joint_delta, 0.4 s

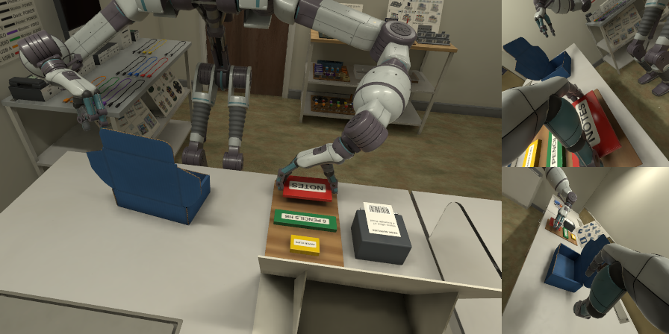R joints 47 52 -14 123 80 -66 -30, 620 -204 196, 22 18 -96, 39 89 26, 44, tips 22 14 153, 22 102 155, 9 54 93. L joints 69 74 -57 96 115 -66 -83, 591 435 46, 1 -1 -100, -1 100 -2, 119, tips 21 24 147, 30 -137 150, 6 -137 151. Torso joints 433. Base. Camera 1353 363 681, -79 -11 -61, -16 99 3

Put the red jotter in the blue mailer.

R500499499498500500499499t500500500i500500500m500500501 L551489525547487452583500t500489504i500509503m500505501 B500500500
